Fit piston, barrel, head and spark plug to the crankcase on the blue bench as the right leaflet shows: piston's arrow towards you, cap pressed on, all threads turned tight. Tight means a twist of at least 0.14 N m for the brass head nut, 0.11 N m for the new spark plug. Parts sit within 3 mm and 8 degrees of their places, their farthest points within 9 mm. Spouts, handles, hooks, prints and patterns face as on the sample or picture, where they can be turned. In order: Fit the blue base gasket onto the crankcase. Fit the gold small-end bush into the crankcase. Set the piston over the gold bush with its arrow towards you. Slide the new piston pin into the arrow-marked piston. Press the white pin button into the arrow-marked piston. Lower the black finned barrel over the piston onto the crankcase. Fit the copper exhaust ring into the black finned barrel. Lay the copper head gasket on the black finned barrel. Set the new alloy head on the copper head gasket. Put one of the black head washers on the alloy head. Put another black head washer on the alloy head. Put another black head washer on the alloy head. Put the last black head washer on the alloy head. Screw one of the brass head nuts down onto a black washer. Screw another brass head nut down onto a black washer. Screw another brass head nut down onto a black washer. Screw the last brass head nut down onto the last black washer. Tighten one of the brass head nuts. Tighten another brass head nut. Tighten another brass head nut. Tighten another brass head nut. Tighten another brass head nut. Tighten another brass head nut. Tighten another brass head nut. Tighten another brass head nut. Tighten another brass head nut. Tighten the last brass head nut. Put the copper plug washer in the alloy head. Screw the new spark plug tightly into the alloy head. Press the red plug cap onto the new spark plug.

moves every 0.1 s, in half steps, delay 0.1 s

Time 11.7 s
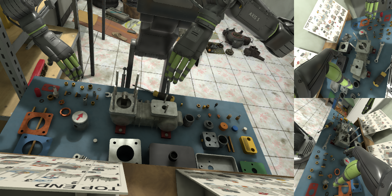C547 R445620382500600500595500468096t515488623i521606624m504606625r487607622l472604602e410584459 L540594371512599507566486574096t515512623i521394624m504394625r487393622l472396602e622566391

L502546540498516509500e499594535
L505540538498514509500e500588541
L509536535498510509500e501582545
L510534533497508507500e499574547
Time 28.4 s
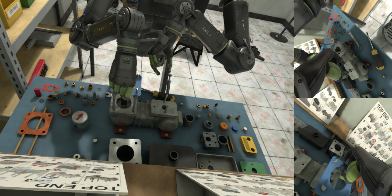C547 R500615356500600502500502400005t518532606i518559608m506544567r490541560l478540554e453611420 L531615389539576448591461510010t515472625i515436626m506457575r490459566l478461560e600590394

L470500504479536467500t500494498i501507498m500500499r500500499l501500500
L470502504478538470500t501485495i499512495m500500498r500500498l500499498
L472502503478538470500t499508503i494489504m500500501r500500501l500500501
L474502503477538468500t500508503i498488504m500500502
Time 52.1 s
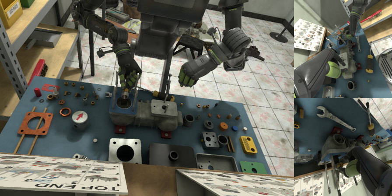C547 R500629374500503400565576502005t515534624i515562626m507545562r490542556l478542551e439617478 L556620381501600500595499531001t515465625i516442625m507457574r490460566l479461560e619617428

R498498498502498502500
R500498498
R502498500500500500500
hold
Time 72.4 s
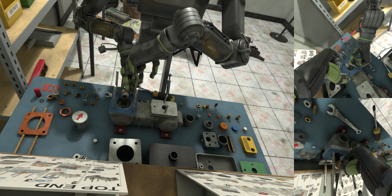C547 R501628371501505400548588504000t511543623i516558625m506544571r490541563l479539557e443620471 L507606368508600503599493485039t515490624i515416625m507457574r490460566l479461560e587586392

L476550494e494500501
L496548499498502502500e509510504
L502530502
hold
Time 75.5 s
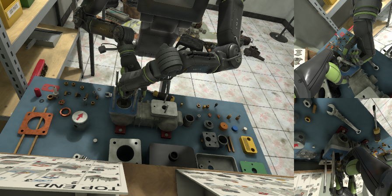C547 R501628371501504400548588504000t511543623i516558625m506544571r490541563l479539557e443620471 L506631368507600502598493483041t515491624i514412625m507457574r490460566l479461560e589594396

Li501507500
Li501508500
Li502508501
Li502508501
R499500496 L507498503i502509501
hold
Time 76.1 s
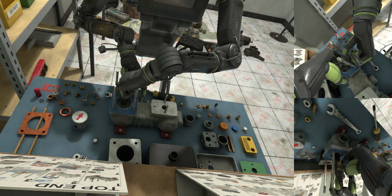C547 R501628371501504400548588504000t511543623i516558625m506544571r490541563l479539557e443620471 L506631368507600502598493483041t515491624i515413625m507457574r490460566l479461560e589594396

L507500503i502510500
R499500496 L506498501
L506498499
Li499508499
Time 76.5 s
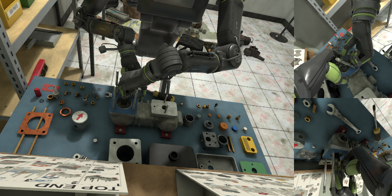C547 R501628371500504400548588504000t512543623i516557624m506544571r490541563l479539557e444620470 L506631369507600503598493482040t515491624i517415626m507457574r490460566l479461560e589594397

hold
Li498508499
hold
Li498507500
L505494495500500498500
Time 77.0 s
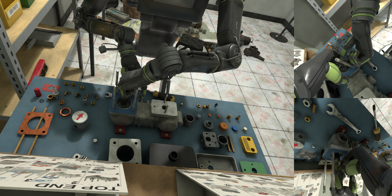C547 R502628371500504400548588504000t512543623i516557624m506544571r490541563l479539557e444620470 L506631369508600503598493482039t515490624i516416625m507457574r490460566l479461560e589595397

L505492495500502498500
L505490495500504498500
L505490495499504496500
L503490493497504496500
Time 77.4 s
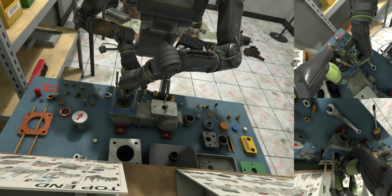C547 R502628371500504400548588504000t512543623i516557624m506544571r490541563l479539557e444620470 L507630369510599503597491479039t515490624i515415626m507457574r490460566l479461560e588594396

L503490493497504496500
L503492493499504496500
L503494493
L503496495500500498500i498503499
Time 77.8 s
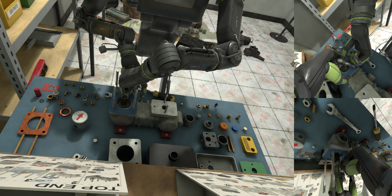C547 R502628371500504400548588504000t512543623i516557624m506544571r490541563l479539557e444620470 L507628369512599502596488475037t515490624i515419626m507457574r490460566l479461560e586591395

hold
Li499502500
Li499502500
Li499501500
R500500500t503499500i500499500m500500501 L501498496
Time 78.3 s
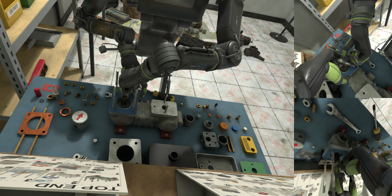C547 R502628371500504400548588504000t512543623i516557624m506543571r490541563l479539557e444620470 L507628369513599502596488475038t515490624i515419625m507457574r490460566l479461560e586591395

R500500502500500502500t503491501i499504500m500500502r500500502l500500501 Li499500500
R502500502502500508500t503486502i499508501m500500502l500500502
R502500502501500516500t502486501i499508501m500500502r500500502 Li499499500
R502500502502500522500 Li499498500
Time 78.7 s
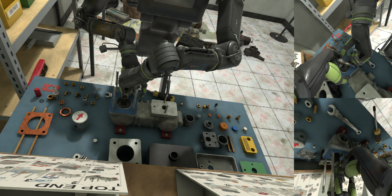C547 R502628371500505400544590504005t515532624i516562625m506544573r490541565l479539559e444620470 L507628369513599502596488475038t515490624i515419625m507457574r490460566l479461560e586591395

R504500501503502524500t500497500
R504498501503502524500 Li499497500
R502498502503500524500t500501500
R500500500502500522500
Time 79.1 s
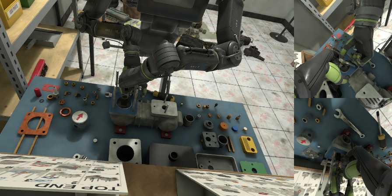C547 R502628372499506400525597506012t515527624i515565625m506544574r490541566l479539559e448623465 L507628368513599502596488475038t515490624i515417625m507457574r490460566l479461560e586591395

R496500501502502518500 Li499497500
R496500501502502520500
R496500501503500524500
R494498501503500526500
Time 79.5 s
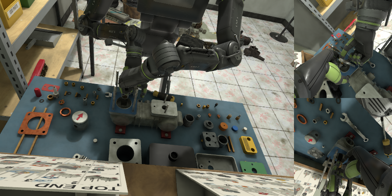C547 R501629371497507400511599507011t515528624i515565625m506544574r490541566l479539559e450624463 L507628368513599502596488475039t515490624i515417625m507457574r490460566l479461560e586591395

R494498501503500524500 Li499497500
R498500500501500514500
R500500500
R500498502 Li499497500
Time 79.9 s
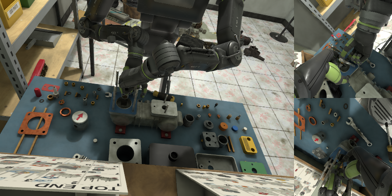C547 R500629371496508400498600508011t515528624i515565625m506544574r490541566l479539559e451624460 L507628368513599502596488475039t515490624i515416625m507457574r490460566l479461560e586591395

hold
R500498502 Li499497500
R500498502498500502500 Li498497500
R498498502497500505500
R498500502497500505500
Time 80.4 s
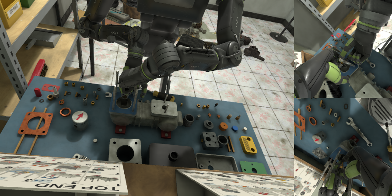C547 R499629371496507400497600507011t515528624i515565625m506544574r490541566l479539559e451624460 L507628368513599502596488475040t515490624i515414626m507457574r490460566l479461560e586591395

R498500502497500505500
Li499501499
hold
Li499502500
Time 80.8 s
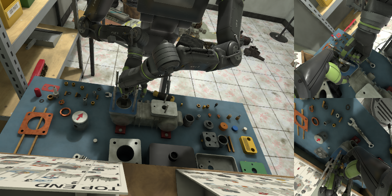C547 R499629371495506400494600506011t515528624i515565625m506543574r490541566l479539559e451624460 L507628368513599502596488475041t515491624i515413625m507457574r490460566l479461560e586591395

Li499502500
Rt500504500i500495500 Li499503500
hold
Rt500504500i500495500 Li499503500
Rt501500500i500498500
Rt501504499i501495498
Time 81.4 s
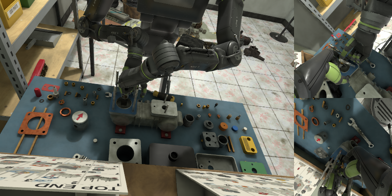C547 R499629371495506400494600506007t515531624i515562626m506543574r490541566l479539559e451624460 L507628368513599502596488475040t515491624i515415625m507457574r490460566l479461560e586591395

Rt501509498i502490497m500500497r500500497l500500498 Li499503500
Rt501511497i502489496
R500496500m500500497r500500497l501500497
Rt501512497i502489497m500500497r500500497 L502498500498500500500
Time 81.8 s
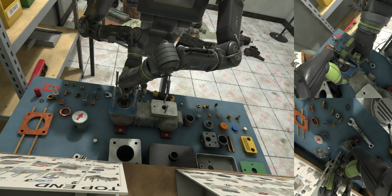C547 R499629371496506400495600506005t515532624i516560625m506544571r490541563l479539557e450624460 L507628368513599502596488475040t515491624i515415625m507457574r490460566l479461560e586591395

Rm500500497l501501498
Rt501511497m500500497r500500497l500500498 L500496500500498502500
L496494503501494506500
Rt501510497i501488496m500500497r500501497l500500498 L494488501500494510500
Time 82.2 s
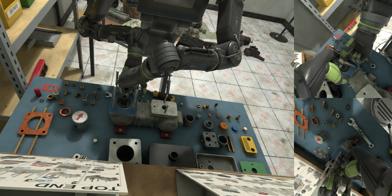C547 R499629371496506400495600506005t515532624i517561626m506544568r490540560l479540554e450624460 L506628369511599503597490476039t515491624i515417625m507457574r490460566l479461560e586591395

L495482497500494510500
Rm500500497r500501498l500501498 L497472494499496506500
L501462494498496502500
R502498502 L506448497i501500500
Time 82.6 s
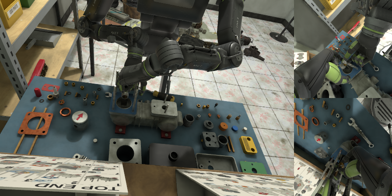C547 R499629371496506400494600506005t515532624i516560625m506544565r490541557l478540552e450624460 L505624368506600502598494479039t515491624i514417625m507457574r490460566l479461560e587592395

Rt502511497m500501498r499501499l500501499 L508436500i501499500
L507424503i501498500
L505418503
L503426504
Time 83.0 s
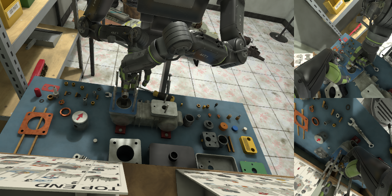C547 R499629371495505400494600506006t515532624i516560625m506545562r490542556l478542551e450624460 L506609367506600502598495480039t515490624i515416625m507457574r490460566l479461560e588586392

L502442502
L502470502
L502490502
hold
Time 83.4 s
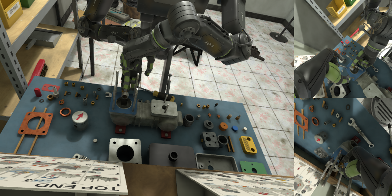C547 R499629371495506400494600506006t515532624i516560625m506545562r489542556l478542551e450624460 L506599367506600502598494480039t515490624i515416625m507457574r490460566l479461560e586580389

hold
R501498506
R500498512e500502512
R499498516
R499498516
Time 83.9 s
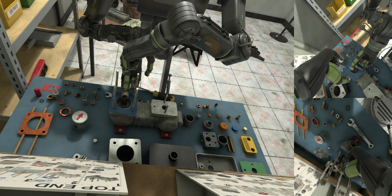C547 R499629372496505400495600506006t515532624i516560626m506545562r489542556l478542551e450624461 L506600367506600502598494480039t515490624i515416625m507457574r490460566l479461560e586580389

R501498514
hold
Rt500504499i500495499m500500501
Ri500498500m500500502r500500501l501500501
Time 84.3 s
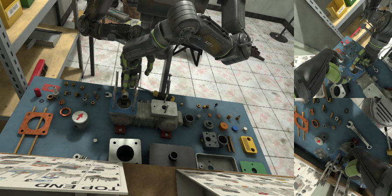C547 R498629374495505400494600506000t516539623i517554624m506545562r489542556l478542551e450624463 L506599367506600502598494480039t515490624i515416625m507457574r490460566l479461560e586580389

R502498502 L506498501500498500500
R499500527m500500502r500500502l501499502 L528502507500492502500
R492502554i500499499m500499502 L556510515498486502500
R470512563504506497500t500503499i500497499 L578514523498480502500e587532516
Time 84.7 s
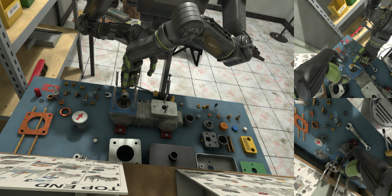C547 R497630380496506400495600506000t516539623i517553624m507544565r490542558l479541553e447623468 L512601368505600502599495486039t515490624i515416625m507457574r490460566l479461560e593583391

R446524556506514491500t500500502i500501502m500499509r500498508l500498507 L591514527498476502500
R444528537513524483500 L594518524498474502500
R453526521518534478500t499501501i500498501 L592524523500474502500
R465522511521540473500t500504500 L592530521500474502500
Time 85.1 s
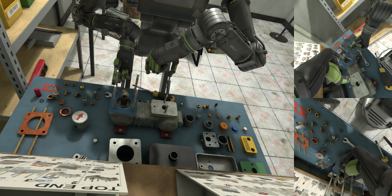C547 R485636388480516403508599515000t515539624i517553626m507543574r490540566l478539560e441618476 L531605374503600501600497505039t515490624i515416625m507457574r490460566l479461560e615591398

R475516509521538473500t500504499i500496499l501500500e535518503 L582532521498478502500
R487506507511522486500t501509497i502491497m500500498r500500498l501501498 L547518513498488500500
Rt501509497i502490497m500500497r500500497l501500497 L513504506
Rt500505499i501495499m500500497r500500497l501500497
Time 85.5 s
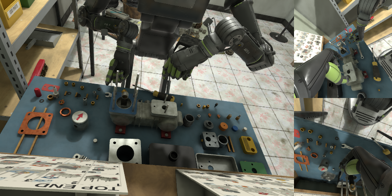C547 R481639390466528410522595522000t515541624i517551626m507543572r490540564l479539558e446620477 L543610377502600501599498516039t515490624i515416625m507457574r490460566l479461560e626594406

R498500500500500500500m500500497r500500497l500500497 L496498501502500500500
Rt500505498m500500497
Rr500501498l500501499
Rl500501499
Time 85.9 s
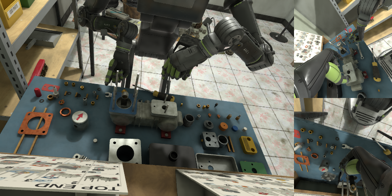C547 R481639390466529410522595522000t515541624i517552626m507543568r490540561l479540555e446621477 L542610377502600502599498516039t515490624i515416625m507457574r490460566l479461560e626594406

Rt500499500i500503501m500500503
Rt500484503i499522504m499498518r500500501
Rt499469503i502540502m498520545r500500502l501500501
Rt500456500i504544498m499554551r500501503l501499503
